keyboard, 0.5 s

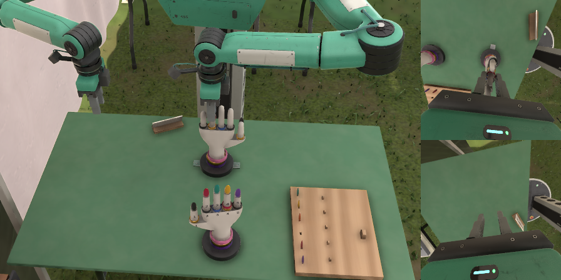R -309 896 1014, 1 100 1, 7 -1 100, 31. L -3 889 970, 0 100 0, 8 0 100, 22. Base. Camera 1094, 0 71 70, 100 1 0

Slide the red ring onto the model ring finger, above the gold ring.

L> f20 z15
